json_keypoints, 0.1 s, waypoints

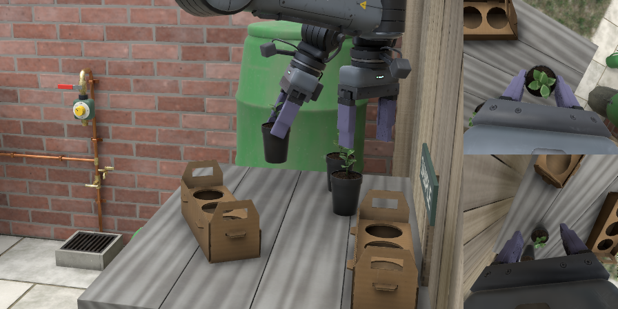R 317 -172 162, 0 0 -100, -98 -19 0, 75. L 240 34 138, -40 11 -91, 26 97 0, 58. Base. Camera -243 -1081 439, 31 91 -28, 94 -33 0
{"right": {"points": [317.1, -172.7, 282.4, 363.6, -163.3, 162.3, 270.3, -181.7, 162.4]}, "left": {"points": [288.0, 20.7, 247.3, 249.5, 71.3, 138.4, 229.6, -3.7, 138.3]}, "base": [0.0, 0.0, 0.000]}

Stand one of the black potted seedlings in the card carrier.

{"right": {"points": [316.0, -173.1, 281.8, 362.5, -163.6, 161.8, 269.2, -181.5, 161.9]}, "left": {"points": [241.8, -16.3, 259.3, 195.0, 26.3, 150.8, 187.6, -48.1, 150.5]}, "base": [0.4, 0.1, 0.000]}
